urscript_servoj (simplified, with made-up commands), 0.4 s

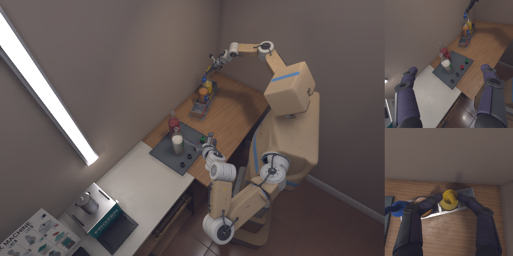R joints 107 62 -124 70 -42 -2 -153, 547 -589 291, 56 -16 -81, -28 -96 0, 29, tips 0 -20 145, 0 25 146. L joints 71 61 -30 141 -71 4 -168, 369 160 488, 48 -70 -53, -87 -43 -23, 126, tips 0 75 146, 0 -74 147. Torso joints 682. Base. Camera 196 754 1397, 20 -57 -80, -94 -34 0
right: servoj([1.8627, 1.0794, -2.1632, 1.2192, -0.7328, -0.0373, -2.6685])
right: rq_move(197)
right: set_thumb([0.000, -0.020, 0.145])
right: set_index([0.000, 0.025, 0.146])
left: servoj([1.2467, 1.0576, -0.5287, 2.4642, -1.2401, 0.0735, -2.9387])
left: rq_move(0)
left: set_thumb([0.000, 0.075, 0.146])
left: set_index([0.000, -0.074, 0.147])
set_torso([0.682])
set_base([0.000, 0.000, 0.0000])

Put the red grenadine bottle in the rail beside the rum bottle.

right: servoj([1.9546, 1.1170, -2.1507, 1.2843, -0.8139, -0.0533, -2.6891])
right: rq_move(134)
right: set_thumb([0.000, -0.038, 0.146])
right: set_index([0.000, 0.038, 0.147])
left: servoj([1.2467, 1.0582, -0.5284, 2.4656, -1.2399, 0.0735, -2.9377])
set_base([0.000, 0.000, -0.0001])
